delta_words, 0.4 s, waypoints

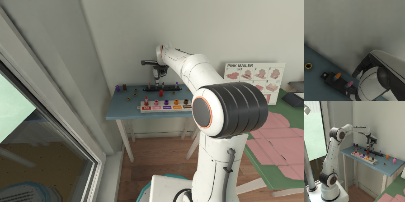R 35 440 696, -1 100 3, -5 -3 100, 21, tips 21 37 177, 22 96 178, 9 62 105, -14 57 94, -30 55 85. Base. Camera 515, 0 67 74, 100 0 0

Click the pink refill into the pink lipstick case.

R down 24 tipaway 0 close 11t500507500i500490500m500501500r500500499l501500500 B500500500
